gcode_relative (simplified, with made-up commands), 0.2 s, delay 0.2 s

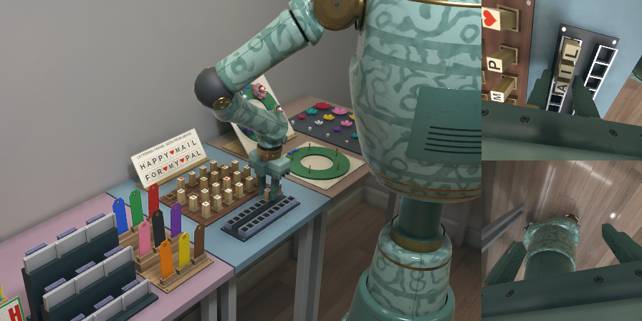R 379 -161 85, 0 0 -100, 0 -100 0, 110. L 201 373 35, 0 0 -100, -58 -81 0, 32. Base. Camera -1210 314 924, 87 8 -49, 10 -99 1

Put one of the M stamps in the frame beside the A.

T2 G91 G1 X-0.2 Y0.4 Z11.4
